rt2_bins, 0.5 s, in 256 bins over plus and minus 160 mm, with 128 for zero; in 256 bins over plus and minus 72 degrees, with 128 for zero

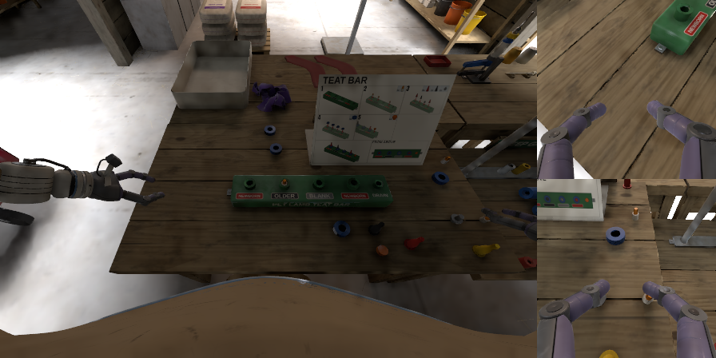R 307 -636 91, 75 -2 -67, -3 -100 0, 38, tips 0 -28 146, 0 27 147. L 373 325 115, 41 -49 -77, -76 -65 0, 48, tips 0 33 146, 0 -32 147. Base. Head 0 57. Camera 85 -1 603, 54 0 -84, 0 -100 0

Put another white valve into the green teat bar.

0 121 102 122 128 134 106 178 128 128 128 128 128 128 128 128 128 128 128 128 157 128 128 128 128 128 128 128 128 128 128 128
